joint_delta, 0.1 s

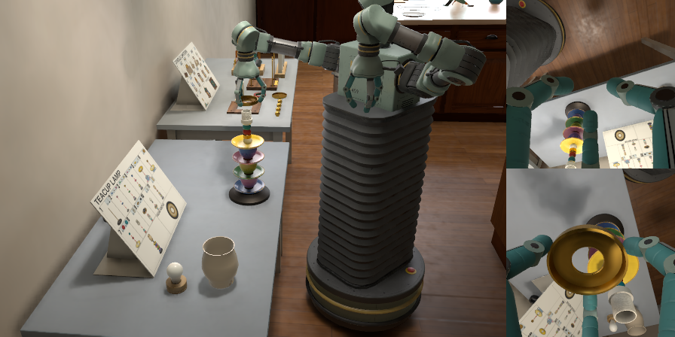R joints 106 44 -84 99 -123 131 108, 485 -235 1094, 0 0 -100, 15 99 0, 82, tips 0 -53 147, 41 23 146, -41 23 146. L joints 124 48 -90 97 -120 144 53, 437 274 1199, 0 0 -100, 57 82 0, 41, tips 0 28 146, 25 -15 146, -25 -15 146. Torso joints 349. Base. Camera 1513 1144 1704, -53 -71 -47, -79 62 -3

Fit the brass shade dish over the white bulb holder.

R550423480395506529457485t500505500i490495499m510495499 L500500500499500500500499t500500500i500500500m500500500 B500500500
